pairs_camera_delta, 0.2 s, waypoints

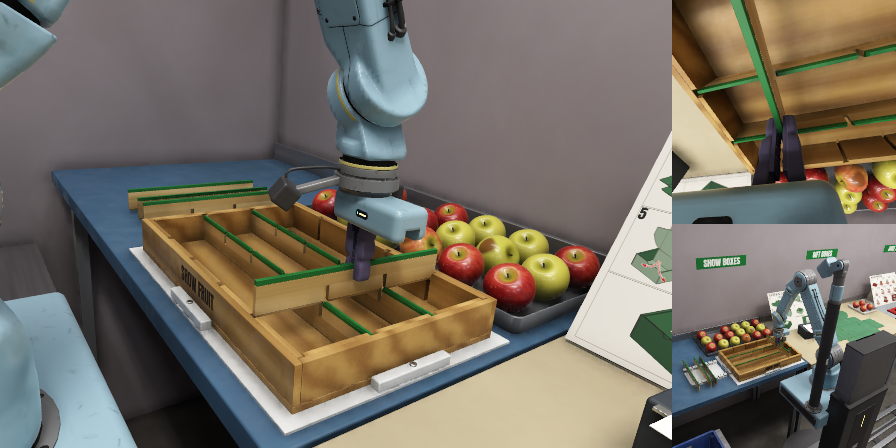R 23 47 570, -10 95 28, -58 -29 76, 4. Base. Camera 299, 8 -95 -30

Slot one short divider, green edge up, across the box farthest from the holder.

position x=-2 y=+12 z=+3 rotation rx=+0.7 ry=+0.2 rz=-0.6 grip=-4 | base forward=+0 left=+0 turn_left=+0.0
